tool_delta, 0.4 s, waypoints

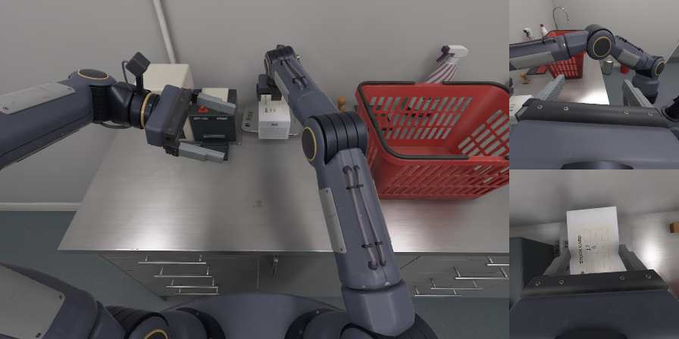R 69 512 729, 1 85 53, 100 0 -1, 92. L -57 308 335, 96 27 -9, -12 8 -99, 110. Camera 1542, 0 78 62, 100 0 0

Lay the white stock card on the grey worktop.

R497500508500500499500 L500500500500500500500
